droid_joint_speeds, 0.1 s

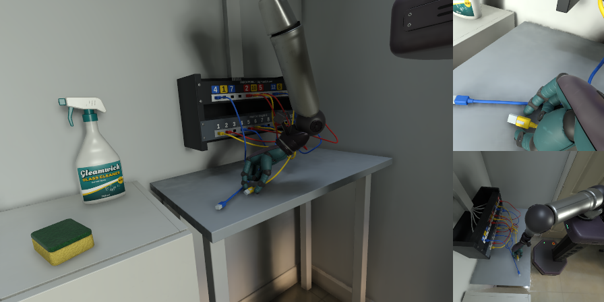R joints -32 87 -21 103 -30 -65 66, 450 193 794, -13 53 -84, 98 22 -1, 11, tips 15 28 124, 15 66 125, 7 43 74, -10 40 66, -21 40 60. Torso joints 849. Base. Camera -40 586 1031, 82 -53 -20, -56 -83 -8

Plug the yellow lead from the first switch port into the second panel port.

[0.00, 0.00, 0.00, -0.01, 0.00, 0.01, 0.01, 0.90, 0.001, 0.027, 0.000, 0.006, -0.038, -0.001, 0.000, 0.000, 0.000, 0.000, 0.000, 0.000, 0.000, 0.000, 0.000, -0.002, 0.000, 0.000, 0.00]
